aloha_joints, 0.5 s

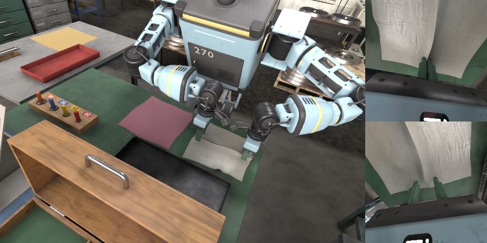R joints 101 -2 -90 92 71 -92 4, 393 98 29, 0 -1 -100, 100 -1 0, 36. L joints 98 66 -90 127 70 -78 -26, 384 288 14, 1 -1 -100, -100 -1 -1, 2. Torso joints 359. Base. Camera 971 252 634, -68 -28 -68, -47 87 11
[1.715, 1.158, -1.575, 2.224, 1.222, -1.370, -0.462, 0.02, 1.767, -0.040, -1.572, 1.598, 1.238, -1.599, 0.070, 0.33, 0.359, 0.000, 0.000, 0.000]

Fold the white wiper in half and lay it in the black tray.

[1.711, 1.157, -1.577, 2.221, 1.220, -1.365, -0.463, 0.02, 1.743, -0.061, -1.594, 1.562, 1.215, -1.583, 0.064, 0.33, 0.359, 0.000, 0.000, 0.000]
